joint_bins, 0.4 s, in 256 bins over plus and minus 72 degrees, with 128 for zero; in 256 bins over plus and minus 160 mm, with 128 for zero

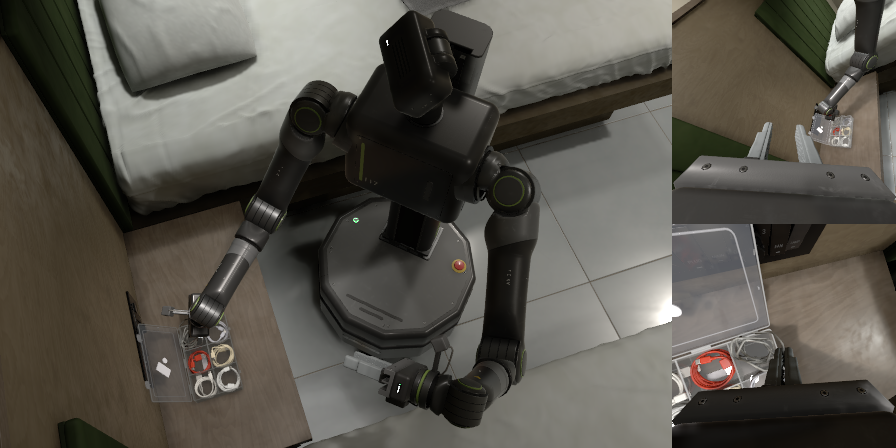R joints 22 14 65 -11 -89 -121, 522 -403 75, -4 -42 -91, -85 -47 25, 2. L joints 56 27 91 -78 89 -92, 574 95 632, 2 -97 -25, -54 20 -82, 33. Torso joints 558. Camera 894 205 1843, -41 -20 -89, -45 89 1

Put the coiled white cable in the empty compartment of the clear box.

122 127 140 128 128 149 0 128 128 128 128 128 128 75 128
